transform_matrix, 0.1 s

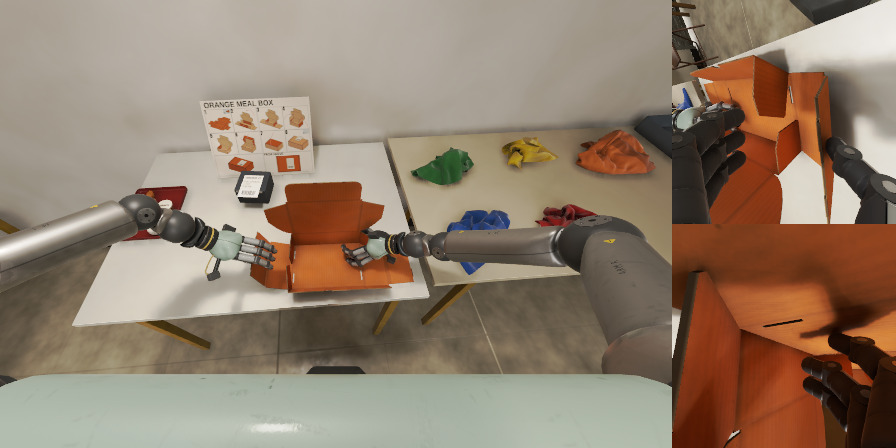R 567 -52 38, 34 75 -57, -93 37 -6, 47, tips 0 -40 145, 23 49 146, 0 24 146, -23 25 146. L 465 220 123, 4 -64 -77, 22 76 -61, 76, tips 0 49 145, 23 -45 147, 0 -45 147, -23 -45 147. Base. Head 0 54. Camera 125 1 776, 58 0 -81, 0 -100 0
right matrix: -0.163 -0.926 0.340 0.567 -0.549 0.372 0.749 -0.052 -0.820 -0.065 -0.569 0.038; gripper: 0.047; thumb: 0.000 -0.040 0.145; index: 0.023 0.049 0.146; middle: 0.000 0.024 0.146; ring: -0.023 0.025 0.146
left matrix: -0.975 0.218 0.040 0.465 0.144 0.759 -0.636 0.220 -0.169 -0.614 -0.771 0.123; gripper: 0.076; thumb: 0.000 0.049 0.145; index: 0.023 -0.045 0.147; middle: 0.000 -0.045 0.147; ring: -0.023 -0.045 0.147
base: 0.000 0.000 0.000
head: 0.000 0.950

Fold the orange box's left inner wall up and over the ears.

right matrix: -0.148 -0.921 0.360 0.565 -0.558 0.378 0.738 -0.054 -0.816 -0.091 -0.571 0.026; gripper: 0.032; thumb: 0.000 -0.035 0.145; index: 0.023 0.036 0.147; middle: 0.000 0.023 0.146; ring: -0.023 0.024 0.146
left matrix: -0.880 0.474 0.031 0.444 0.353 0.697 -0.624 0.200 -0.317 -0.538 -0.781 0.136; gripper: 0.074; thumb: 0.000 0.046 0.145; middle: 0.000 -0.044 0.147
